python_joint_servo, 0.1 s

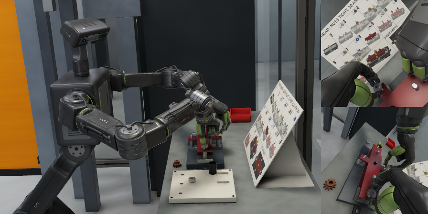R joints 79 44 -71 95 102 -69 -32, 489 -118 90, 0 1 -100, 19 98 1, 17, tips 15 31 123, 24 64 125, 6 62 125, -10 43 56, -22 41 51. L joints 85 21 -78 97 53 -83 63, 541 8 101, 1 0 -100, -98 19 -1, 16, tips 15 -30 124, 24 -61 125, 6 -61 125, -10 -43 56, -22 -42 51. Torso joints 391. Base. Camera 525 -1689 703, -12 95 -28, 99 10 -7
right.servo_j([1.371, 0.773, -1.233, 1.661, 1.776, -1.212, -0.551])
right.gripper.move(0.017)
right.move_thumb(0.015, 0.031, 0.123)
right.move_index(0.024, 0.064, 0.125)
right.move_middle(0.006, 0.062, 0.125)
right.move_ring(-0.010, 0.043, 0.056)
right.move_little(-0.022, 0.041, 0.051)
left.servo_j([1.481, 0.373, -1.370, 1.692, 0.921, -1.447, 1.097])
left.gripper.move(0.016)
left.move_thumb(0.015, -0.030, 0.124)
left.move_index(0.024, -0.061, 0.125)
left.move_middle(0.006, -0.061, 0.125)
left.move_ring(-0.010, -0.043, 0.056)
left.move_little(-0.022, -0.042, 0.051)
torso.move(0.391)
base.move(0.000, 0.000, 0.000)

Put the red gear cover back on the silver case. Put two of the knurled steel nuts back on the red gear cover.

right.servo_j([1.370, 0.774, -1.234, 1.661, 1.776, -1.212, -0.552])
right.gripper.move(0.002)
right.move_thumb(0.017, 0.044, 0.120)
right.move_index(0.023, 0.056, 0.123)
right.move_middle(0.006, 0.058, 0.122)
right.move_little(-0.021, 0.041, 0.051)
left.servo_j([1.481, 0.372, -1.370, 1.692, 0.919, -1.448, 1.098])
left.gripper.move(0.001)
left.move_thumb(0.018, -0.049, 0.118)
left.move_index(0.022, -0.051, 0.122)
left.move_middle(0.006, -0.054, 0.122)
left.move_ring(-0.011, -0.043, 0.056)
left.move_little(-0.021, -0.042, 0.051)
